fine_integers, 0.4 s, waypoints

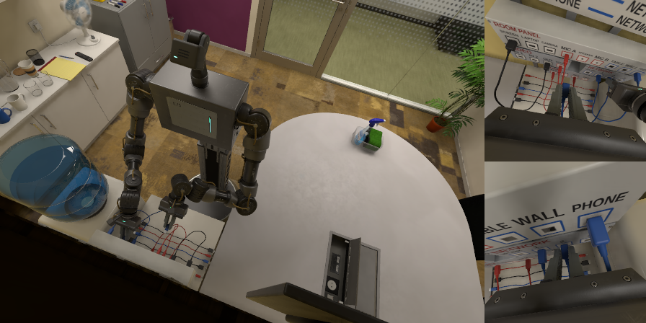R 602 -156 982, 62 0 -78, 0 -100 0, 13. L 507 37 1101, 64 -6 -76, -3 -100 5, 13. Base. Camera 702 331 2128, -52 -8 -85, -32 94 11
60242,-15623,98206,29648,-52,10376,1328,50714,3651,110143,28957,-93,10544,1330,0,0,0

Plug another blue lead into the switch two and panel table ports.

60144,-15638,98195,29653,-56,10348,2609,50656,3663,110181,28956,-93,10549,0,-19,0,-3
